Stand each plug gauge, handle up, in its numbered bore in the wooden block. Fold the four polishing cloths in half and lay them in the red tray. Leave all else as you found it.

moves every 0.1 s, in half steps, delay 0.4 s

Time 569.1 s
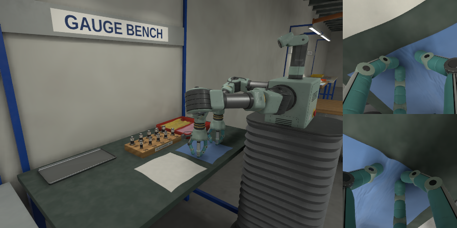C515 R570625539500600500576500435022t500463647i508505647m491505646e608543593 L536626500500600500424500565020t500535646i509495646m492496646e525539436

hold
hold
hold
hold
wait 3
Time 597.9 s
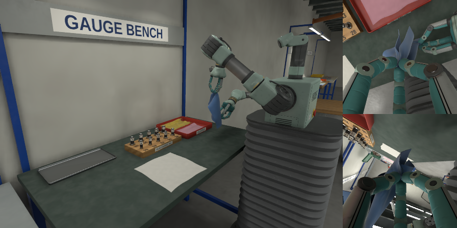C515 R584594577441547435574500433004t500492647i508507647m491507647e687565633 L569550569487598512561498580004t500507646i510493647m490493647e549488497

R497498495 L498498497
hold
hold
L499498496
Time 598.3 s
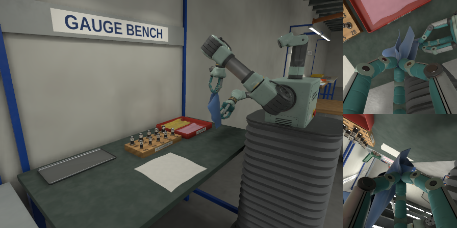C515 R584594578441547435574500433004t500492647i508507647m491507647e687565633 L569550569487598512561499579004t500507646i510493647m490493647e549488497

R501498497
hold
hold
hold
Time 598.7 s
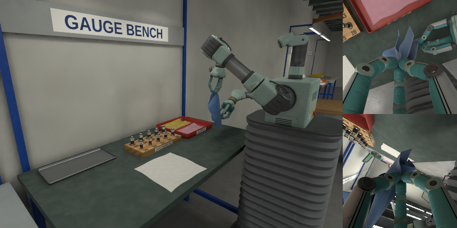C515 R584594577441547435574500433004t500492647i508507647m491507647e687565633 L568550569487598512561499580004t500507646i510493647m490493647e549488497

hold
Rt500492499
hold
Rt500488501
Rt500484503
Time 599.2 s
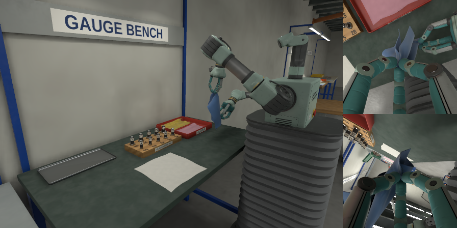C515 R584594577441547435574500433004t500492647i508507647m491507647e687565633 L568550569487598512561499580004t500507646i510493647m490493647e549488497

Rt500483503
Rt500483502
Rt500484501
Rt500484500
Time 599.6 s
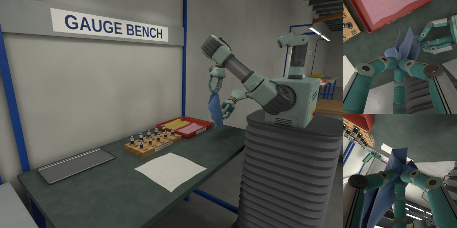C515 R584594577441547435574500433010t500482647i509505647m491505647e687565633 L568550569487598512561499580004t500507646i510493647m490493647e549488497

Rt500485499
Rt500485498
Rt500487498
Rt500492498
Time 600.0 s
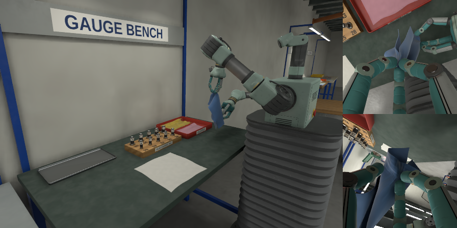C515 R584594577441547435574500433024t500460649i509505647m491505647e687565633 L568550569487598512561499580004t500507646i510493647m490493647e549488497

hold
hold
hold
hold
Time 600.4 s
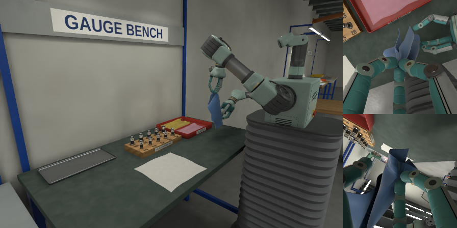C515 R584594577441547435574500433036t500442647i509505647m491505647e687565633 L568550569487598512561499580004t500507646i510493647m490493647e549488497

hold
hold
hold
hold
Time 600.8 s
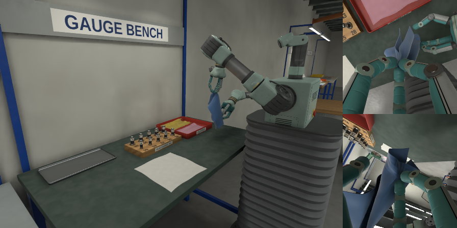C515 R584594577441547435574500433037t500440646i509505647m491505647e687565633 L568550569487598512561499580004t500507646i510493647m490493647e549488497

R504494499
R510492501
R517488503
R523486506
R527484508
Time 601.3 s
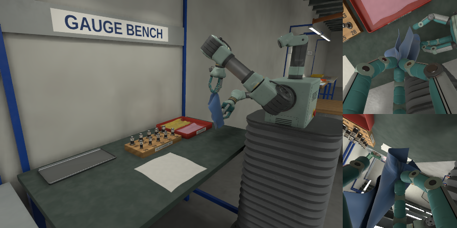C515 R584594577441547435574500433037t500440646i509505647m491505647e687565633 L568550569487598512561499580004t500507646i510493647m490493647e549488497

R527484508
R523484506
R518488505
R511490502e508490502
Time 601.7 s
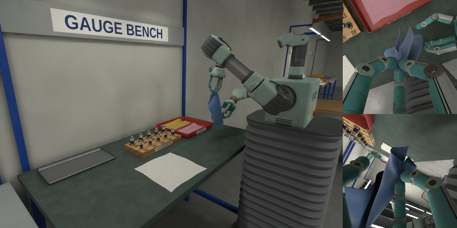C515 R586593578441547435574500433037t500440646i509505647m491505647e689564633 L568550569487598512561499580004t500507646i510493647m490493647e549488497

hold
hold
hold
hold
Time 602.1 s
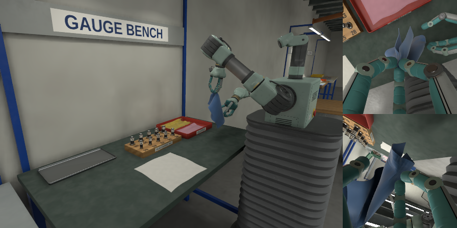C515 R590591580441547435574500433037t500440646i509505647m491505647e694563633 L568550569487598512561499579004t500507646i510493647m490493647e549488497

hold
hold
hold
hold
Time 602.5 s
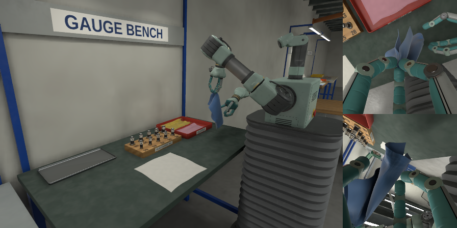C515 R591590581441547435574500433037t500440646i509505647m491505647e694562633 L568550569487598512561499580004t500507646i510493647m490493647e549488497

hold
hold
hold
hold
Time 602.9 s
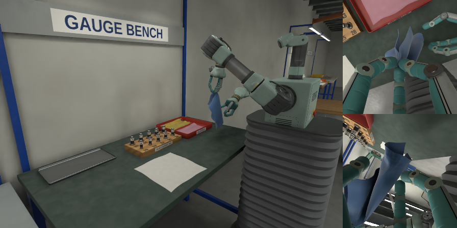C515 R591590581441547435574500433037t500440646i509505647m491505647e694562633 L568550569487598512561499580004t500507646i510493647m490493647e549488497

hold
hold
hold
hold
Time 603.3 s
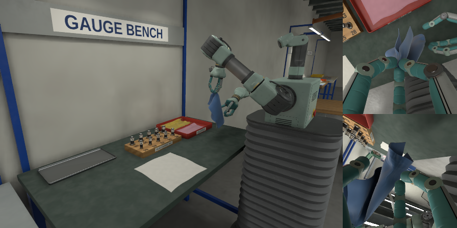C515 R591590581441547435574500433037t500440646i509505647m491505647e694562633 L568550569487598512561499580004t500507646i510493647m490493647e549488497

hold
hold
hold
hold
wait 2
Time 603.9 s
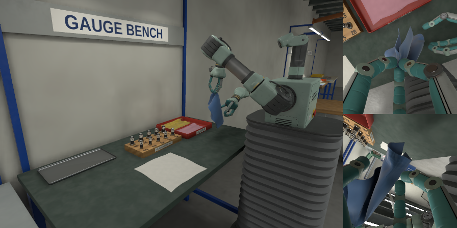C515 R591590581441547435574500433037t500440646i509505647m491505647e694562633 L568550569487598512561499580004t500507646i510493647m490493647e549488497

hold
hold
hold
hold
hold
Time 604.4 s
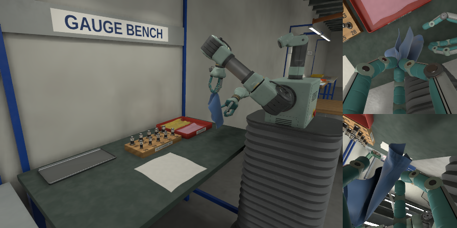C515 R591590581441547435574500433037t500440646i509505647m491505647e694562633 L568550569487598512561499580004t500507646i510493647m490493647e549488497

hold
hold
hold
hold
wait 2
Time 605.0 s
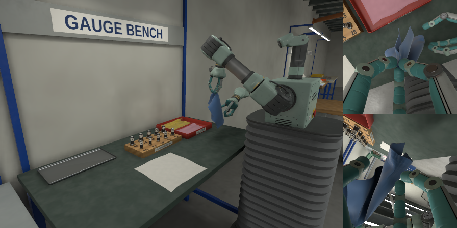C515 R591590581441547435574500433037t500440646i509505647m491505647e694562633 L568550569487598512561499580004t500507646i510493647m490493647e549488497

hold
R499498496500498500500
R499498496500494500500
R495500496500488500500
R492502496500482500500
R489502495500476500500
R488502493500472500500
R489502495500472500500
R488502493500472500500
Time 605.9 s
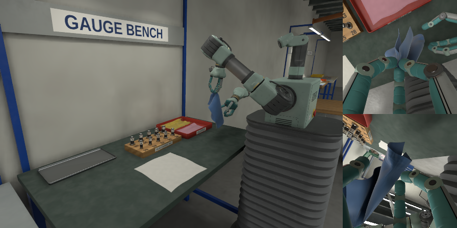C515 R590590580443547432577500436037t500440646i509505647m491505647e693562633 L568550569487598512561499580004t500507646i510493647m490493647e549488497

R488502493500472500500
R490502492500474500500
R492502491503478501500
R493504490503484501500
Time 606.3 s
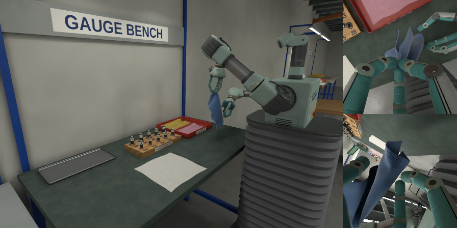C515 R589591580454547425585500448037t500440646i509505647m491505647e687564633 L568550569487598512561499580004t500507646i510493647m490493647e549488497

R492504488
R492506484
R492508481
R495508482
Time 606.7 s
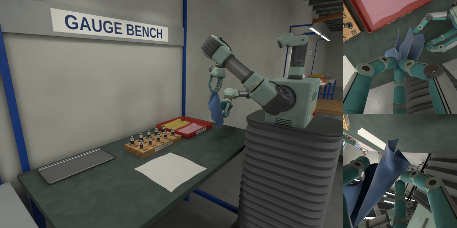C515 R587592579465547419592500460037t500440646i509505647m491505647e679564633 L568550569487598512561499580004t500507646i510493647m490493647e549488497

hold
R499500491
hold
hold
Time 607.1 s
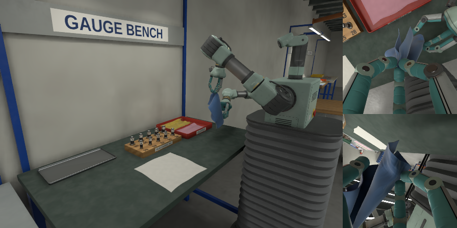C515 R586594577467547418593500463037t500440646i509505647m491505647e676565633 L568550569487598512561499580004t500507646i510493647m490493647e549488497

hold
hold
Rt500515500
Rt500521500
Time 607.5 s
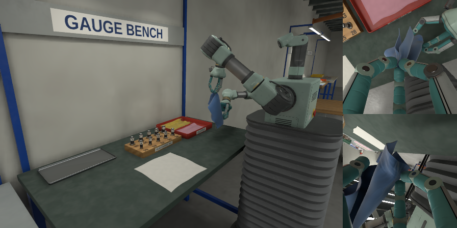C515 R586594576467547418593500463037t500440646i509505647m491505647e675565632 L568550569487598512561499580004t500507646i510493647m490493647e549488497

Rt500520500
Rt500513500
Rt500507500
hold
hold
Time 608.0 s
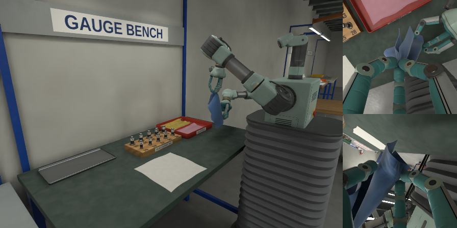C515 R586594576467547418593500463027t500456647i509505647m491505647e675565632 L568550569487598512561499580004t500507646i510493647m490493647e549488497

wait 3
Rt500512500
Rt500508503
Rt500509502
Rt500512500
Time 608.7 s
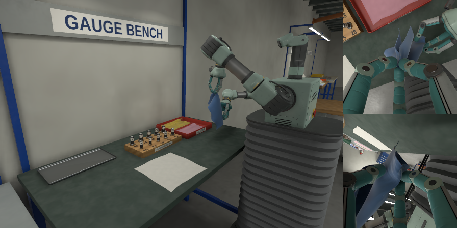C515 R586594576467547418593500463020t500466647i509505647m491505647e675565632 L568550569487598512561499580004t500507646i510493647m490493647e549488497

Rt500515497
Rt500516496
Rt500513496
hold
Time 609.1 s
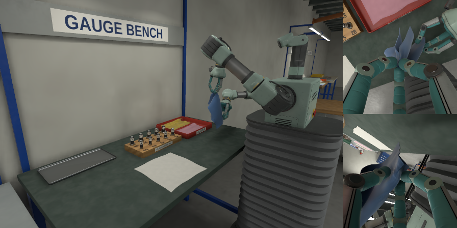C515 R586594576467547418593500463013t500476649i509505647m491505647e675565632 L568550569487598512561499580004t500507646i510493647m490493647e549488497

hold
hold
hold
hold
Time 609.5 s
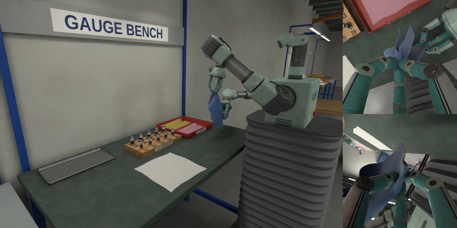C515 R586594576467547418593500463004t500490647i508506647m491507647e675565632 L568550569487598512561499580004t500507646i510493647m490493647e549488497

hold
hold
hold
hold
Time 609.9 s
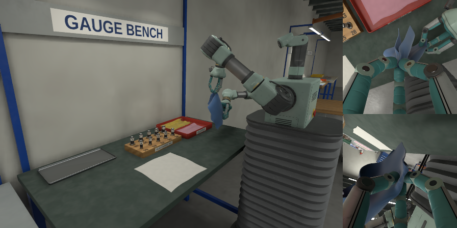C515 R586594576467547418593500463005t500491647i508507647m491508647e675565632 L568550569487598512561499580004t500507646i510493647m490493647e549488497

L499498496500498500500
R502496499502502499500 L499498496502496499500
R502496499503502498500 L498498494502494499500
R503494501505502497500 L497500492502492499500
R503494501505502497500 L496500491499492498500
R503494501507502496500 L496502491499490498500
R504494502509502496500 L496502491501488497500
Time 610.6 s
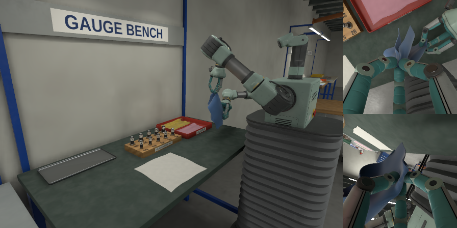C515 R586594576467547418593500462005t500491647i508507647m491508647e675565632 L568550569487598512560498580004t500507646i510493647m490493647e549488497

R504492502511504495500 L495502489502486499500
R505490504511504495500 L494502487502484499500
R505490504512504492500 L493504486502482499500
R505488504512504492500 L491504487501480497500
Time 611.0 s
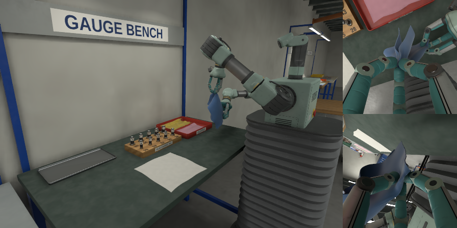C515 R586594576467550420592500461005t500491646i508507647m491508647e676564633 L568550569487598512557498582004t500507646i510493647m490493647e549488496

R506488506514506493500 L491506487501478497500
R506488506516506492500 L491506487502476496500
R506486506518506491500 L492508484502474496500
R506486506518506491500 L492508484502474496500
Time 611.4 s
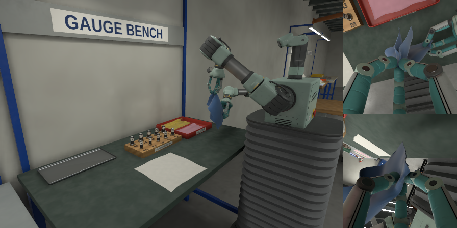C515 R587593578467556424591499459005t500491646i508507647m491508647e676561633 L567551567487598511549497587004t500507646i510493647m490493647e548489495

R506484506519506490500 L491510482501472497500
R506484506519508490500 L489510483502470496500
R506482506521508488500 L488512482502468496500
R506480506521508488500 L490512481502468496500
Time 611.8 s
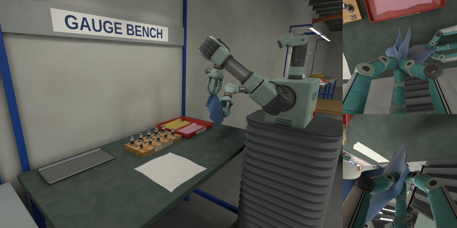C515 R588592579467563430590499457005t500491646i508507647m491508647e676556634 L565552565487599510537495593004t500507646i510493647m490493647e546490494

R506478506523508487500 L490514481502466496500
R504478507523508487500 L491514482501464494500
R505478508524508486500 L491514482501462494500
R504478507524508486500 L491516482501462494500
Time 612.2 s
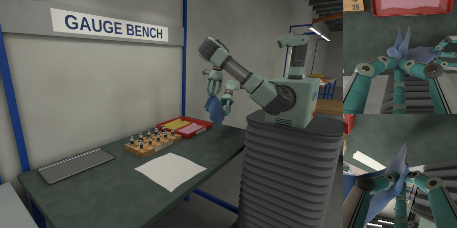C515 R589590581468572438588498453005t500491646i508507647m491508647e675550635 L564554563488599509522494597004t500507646i510493647m490493647e545491492

R504476507526510485500 L492518481502462496500
R503474505527510487500 L492520481502462496500
R502474506529510486500 L492520481504460495500
R503472505529510486500 L491520482503458493500
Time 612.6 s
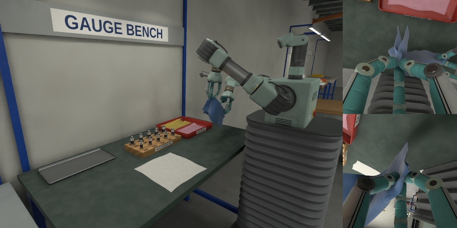C515 R590587583471581449586498449005t500491646i508507647m491508647e673543634 L562557561489599508502493600004t500507646i510493647m490493647e543492491

R502472506528510484500 L491522482503456493500
R501470504528510484500 L492522484501456494500
R499470503528510484500 L493524483501456494500
R499470503531510485500e457432471 L495524484502456496500e488514493
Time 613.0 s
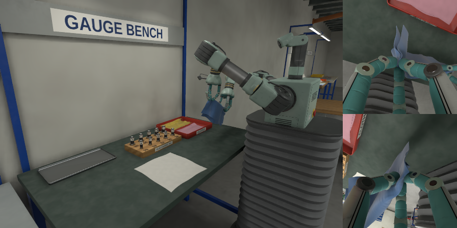C515 R590584585475590463583500444005t500491646i508507647m491508647e669534633 L560560558490599507481492598005t500507646i510493647m490493647e541495489

R499470503531512485500 L496526483504456495500e488516493
R498468501531512485500 L497526485504456495500
R497468499530512483500 L498526487503454493500
R494468499528508484500 L498526489504456492500
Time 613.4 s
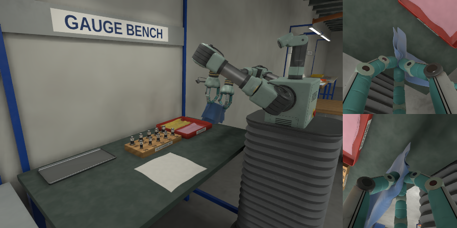C515 R590580586482596479580501440005t500491646i508507647m491508647e664525630 L559564556492600505457491590004t500507646i510493647m490493647e538497487

R494468499523492487500 L499526491508468487500
R493466497517476493500 L499526491515484483500
R492466496509462496500 L502528492519496478500
R491464494506456498500 L503528493523500477500
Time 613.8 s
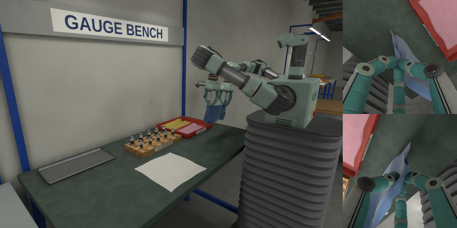C515 R590576587490599496576505435005t500491646i509507647m491508647e657514625 L558569553493600505436491577004t500507646i510493647m491493647e536500486

R491466494506454498500 L504526495525502476500
R491466494506454498500 L505526497525502476500
R490468492506456498500 L506526498522502476500
R489468491506456498500 L507526500522500476500
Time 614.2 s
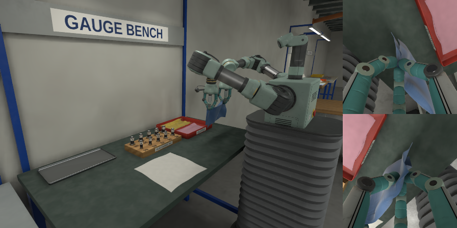C515 R589571588495600506581508442005t500491646i509507647m491508647e652506620 L558573552501599511426493567004t500507646i510493647m491493647e532506481

R489470491506458498500 L508524502522500476500
R489470491506458498500 L508522502523500477500
R490472488504458499500 L508522502522502478500
R488472486504458499500 L509522503522502478500
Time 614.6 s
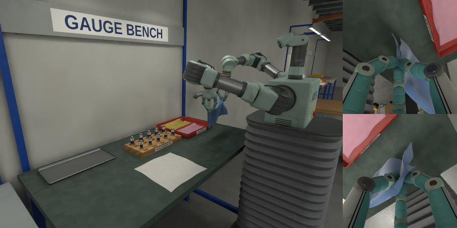C515 R587566587494600508593508465005t500491646i508507647m491508647e651502617 L559578552514596524426494567004t500507646i510493647m491493647e526516473

R488474486504460499500 L511520505522502478500
R488474489506460498500 L511520505520500480500
R488476489506462498500 L511518505520500480500
R488478489506462498500 L511518505518500481500
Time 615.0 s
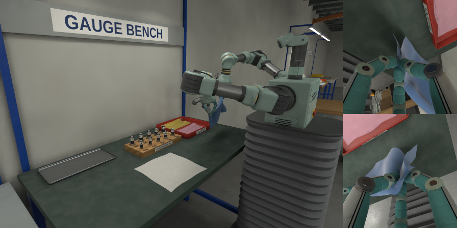C515 R585562586493599509599508485005t500491646i508507647m491508647e650499614 L560581553525591534425495566004t500507646i510493647m491493647e523526466

R488480486504464499500 L512516507520502482500
R490480488504466499500 L512514507520502482500
R490480488504468499500 L513514508520502482500
R490482488503468498500 L513512508518500483500
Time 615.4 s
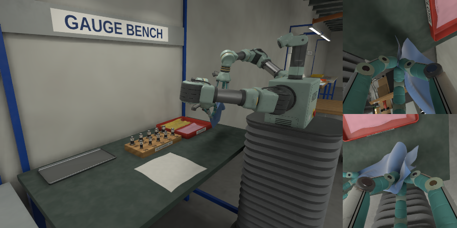C515 R582557583492599511599507511005t500491646i508507647m491508647e649496612 L561585554536582545425497566004t500507646i510493647m491493647e522535460

R490484488503470498500 L512512507516500485500
R490486488503470498500 L512510507515500486500
R490486488503472501500 L510510508515500486500
R492486488503474501500 L510508508513500487500
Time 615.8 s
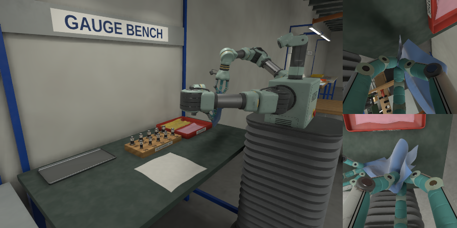C515 R580554581490599512595506530005t500491646i508507647m491508647e647494609 L563588556545572553426497567004t500507646i510493647m491493647e521543456

R493486490503476501500 L510508508513500487500
R493488490503478501500 L510506508511500488500
R493490490503480501500 L509506506511500488500
R493490490502482499500 L509504506511500491500
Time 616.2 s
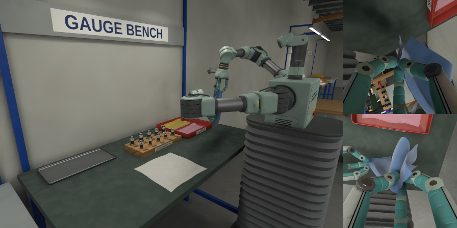C515 R578552579490599512589504546005t500491646i508507647m491508647e645493607 L565590557551564558426498567004t500507646i510493647m491493647e522549454

R495492492502484499500 L508504504509500492500
R496492493502484499500 L511502505507500493500
R498494494503486501500 L508502504507500493500
R499494496503488501500 L508500504
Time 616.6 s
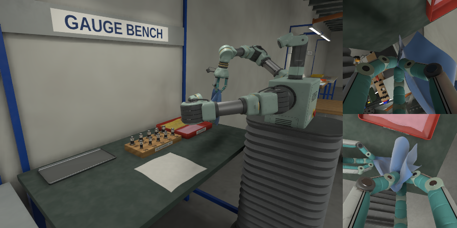C515 R576551578488599512582503557005t500491646i508507647m491508647e644492606 L566591558555556562425499567004t500507646i510493647m491493647e522555452

R499494496 L507500503505500497500
R499494496500494500500 L507500503505500497500
R501496497500494500500
hold
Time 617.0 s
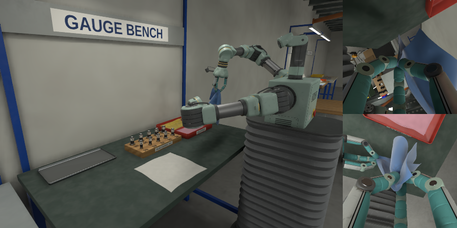C515 R574550577488599512577502563005t500492646i508507647m491508647e643491605 L567592559557551564425499567004t500507646i510493647m491493647e523558452

hold
hold
hold
hold
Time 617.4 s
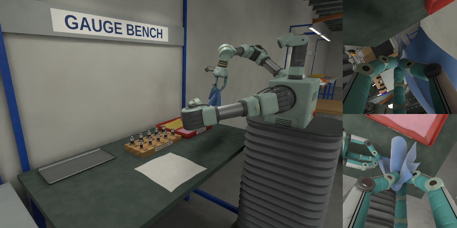C515 R574549576487598512574502567005t500492646i508507647m491508647e643491604 L567592560559547566426499567004t500507646i510493647m491493647e523560451

R506496501 L506498501
R507496503 L507498503
hold
hold
